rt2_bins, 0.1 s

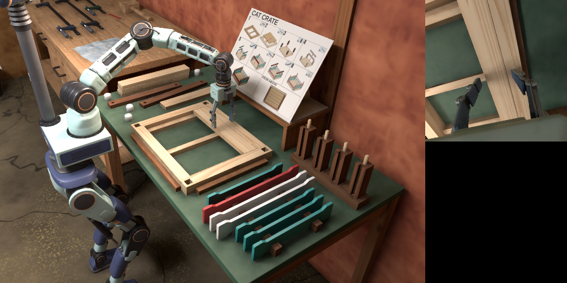R 573 -202 82, 1 0 -100, 100 -2 1, 82. Base. Camera -249 -1382 1001, 44 68 -58, 84 -54 0

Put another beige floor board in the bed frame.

0 131 142 133 128 128 114 104 128 128 128
